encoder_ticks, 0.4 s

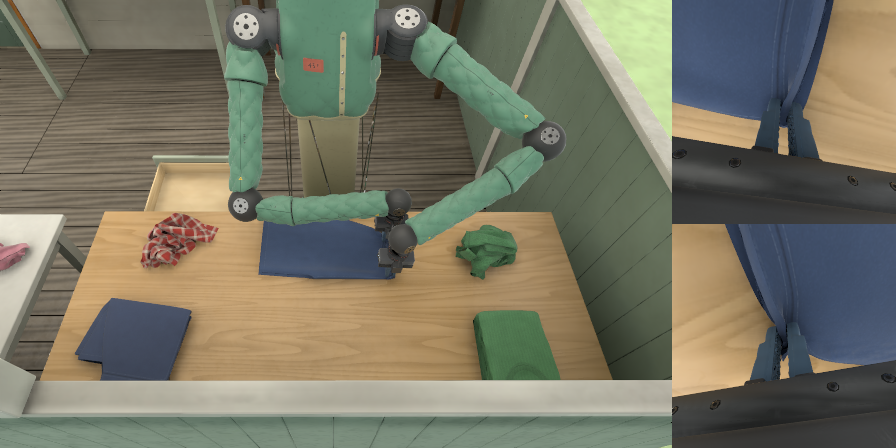R joints 46 7 -83 103 47 -103 89, 507 213 837, 1 -7 -100, 0 -100 7, 9. L joints 72 50 -104 111 69 -65 -114, 647 215 838, 0 -8 -100, 0 100 -8, 10. Torso joints 816. Base. Camera 1342 19 2116, -57 1 -82, 1 100 1
2576,2127,1106,3216,2580,877,3060,9,2865,2622,869,3312,2835,1307,749,10,816,0,0,2048

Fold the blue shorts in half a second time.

2573,2134,1105,3219,2580,879,3058,4,2862,2616,869,3309,2833,1308,752,5,815,0,0,2048
